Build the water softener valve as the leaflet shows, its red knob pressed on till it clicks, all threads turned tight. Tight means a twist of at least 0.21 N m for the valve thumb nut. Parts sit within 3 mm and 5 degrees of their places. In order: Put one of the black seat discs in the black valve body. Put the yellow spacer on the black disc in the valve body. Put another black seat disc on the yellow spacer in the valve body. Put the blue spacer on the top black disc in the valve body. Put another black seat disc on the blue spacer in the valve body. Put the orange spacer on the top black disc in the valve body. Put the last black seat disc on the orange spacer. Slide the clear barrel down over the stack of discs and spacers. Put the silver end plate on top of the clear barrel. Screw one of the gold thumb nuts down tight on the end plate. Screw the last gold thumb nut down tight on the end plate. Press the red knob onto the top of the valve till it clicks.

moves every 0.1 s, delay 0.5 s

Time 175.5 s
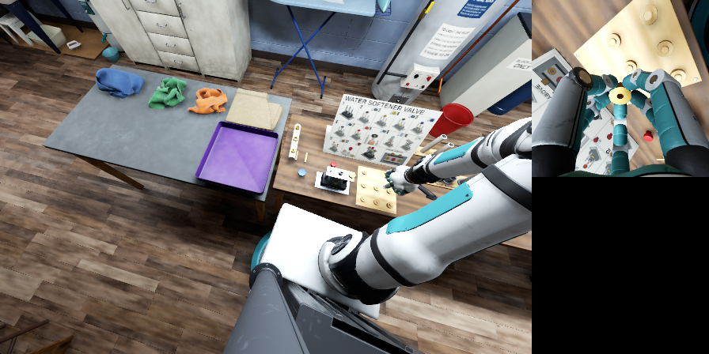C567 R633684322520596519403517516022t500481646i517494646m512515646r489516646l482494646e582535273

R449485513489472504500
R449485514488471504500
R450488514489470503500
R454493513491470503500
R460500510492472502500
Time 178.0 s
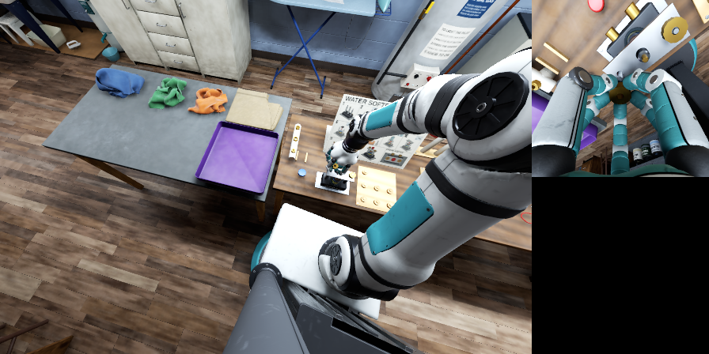C567 R574675337499600500459500409023t500481646i518494646m511515646r489516646l481494646e561532277

hold
hold
R501501499
R501504499500501500500
R500505499500502500500
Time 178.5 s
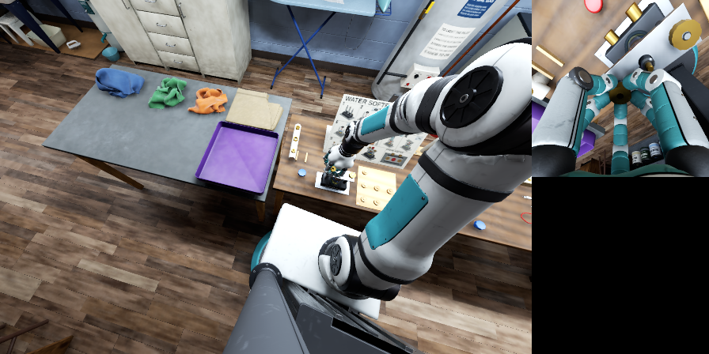C567 R574682337500600500460500409023t500481646i518494646m512515646r489516646l481494646e562534282

R500504499500503500500
R500502498500507500500
R500500498500513500500t500509495i488505493m490489492r508489493l513502493
R500500499500524500500t500510495i486506492m488488491r509488492l515502492
R500500499500535500500t500512494i485507491m487487490r510486491l517503491
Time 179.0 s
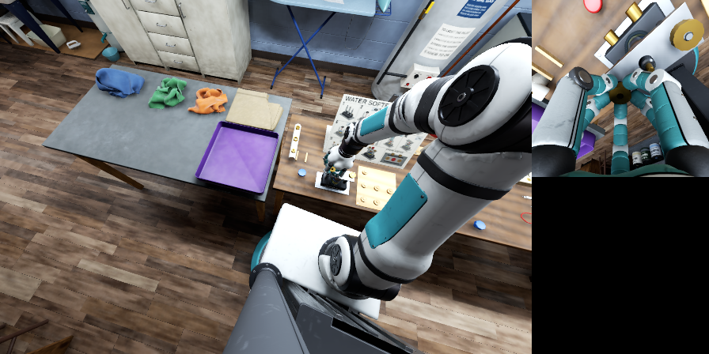C567 R574683337500600500459500409023t500481646i518494646m512515646r489516646l481494646e562535283

R500500499500544500500
R500500499500550500500
R500500499500552500500
R500500499500552500500
R500500499500553500500
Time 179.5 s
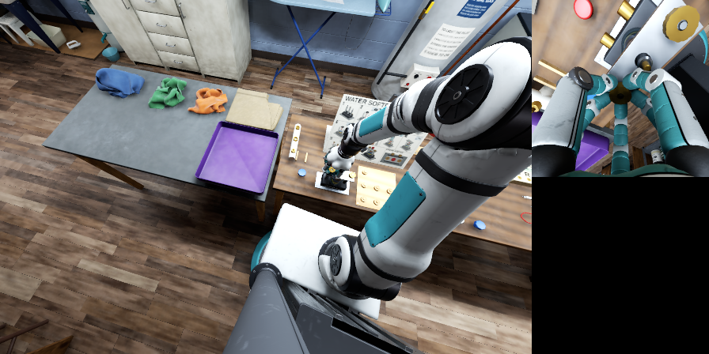C567 R573684337501600500434500424022t500481646i518494646m512515646r489516646l482494646e562535284

R500500499500553500500
R501500499500553500500
R501500499500552500500
R500500499500552500500
R500500499500553500500
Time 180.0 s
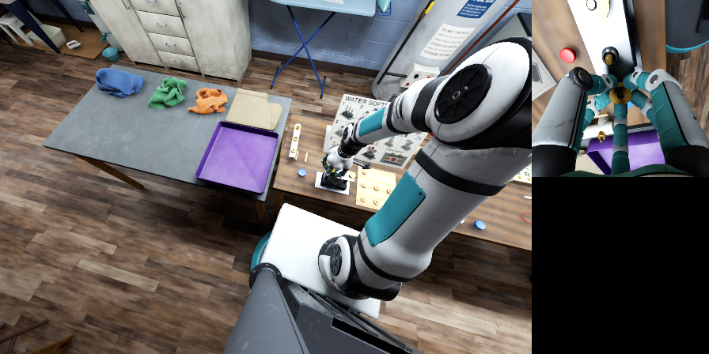C567 R573684337500600499400501508022t500481646i518494646m512515646r489516646l482494646e562535284

R500500499501553500500
R501500499501553500500m487488490r510487491l517502491
R501500499500553500500
R500500499500552500500
R500500499500552500500
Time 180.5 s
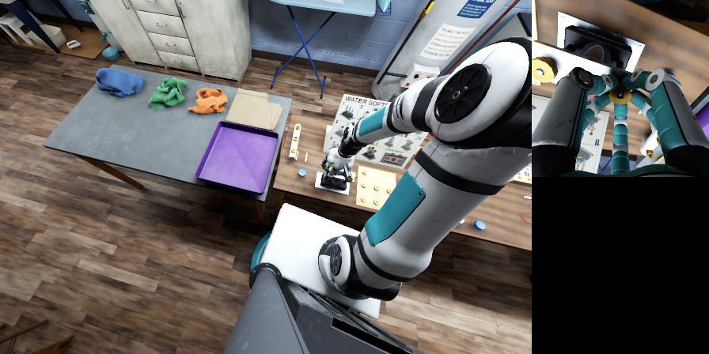C567 R573684337500600499452501588022t500481646i518494646m512515646r489515646l482494646e562535284

R501500498501553501500
R501500498501553501500
R500500498500552500500
R500500499500552500500i485505492m488488491l516504491
R500500498500552500500
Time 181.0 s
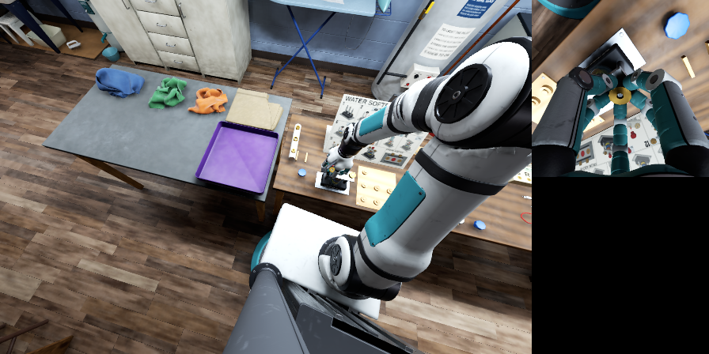C567 R573684337500600500547500588022t500481646i518495646m511515646r489515646l482493646e562535284

R501500498500552500500
R500500498500553500500
R500500498500553500500
R500500498501552500500
R500500498501552500500
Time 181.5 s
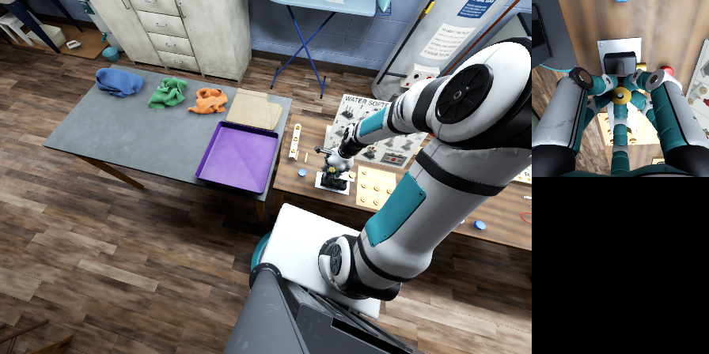C567 R573684337500600500600500509022t500481646i518495646m511515646r488515646l482493646e562535284

R500500498500552500500
R500500499500548500500
R500500499500542500500
R500500499500528500500
R500500499500512500500
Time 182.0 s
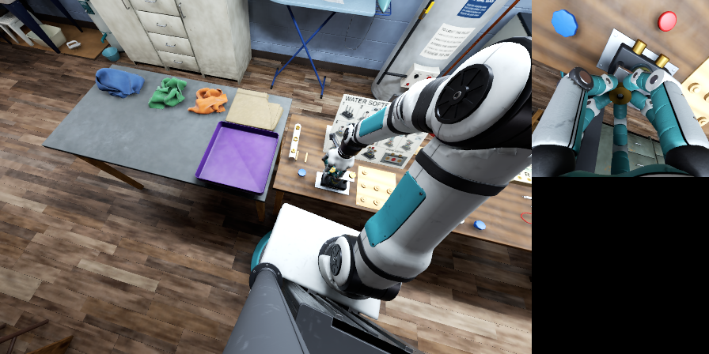C567 R573684337500600501563500422022t500481646i518495646m512515646r489515646l482494646e562535284

hold
hold
R500499499500500500500
hold
hold
